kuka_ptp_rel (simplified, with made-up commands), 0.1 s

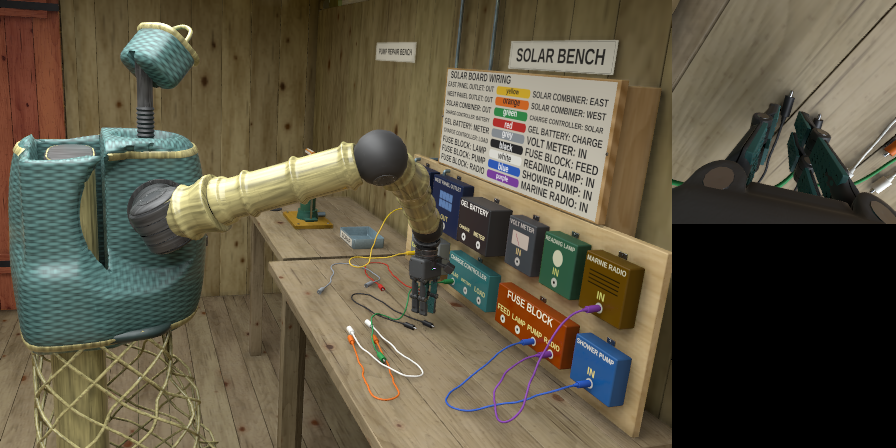R joints 118 33 42 98 109 60 -60, 782 -213 54, 2 -6 -100, -94 -34 0, 23. Torso joints 654. Base. Camera -95 -1675 726, 36 90 -26, 93 -36 5

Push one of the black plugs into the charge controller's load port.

PTP_REL {A1 -0.48, A2 -0.17, A3 -0.16, A4 0.10, A5 -0.42, A6 -0.57, A7 0.42}
GRIP(22.6)
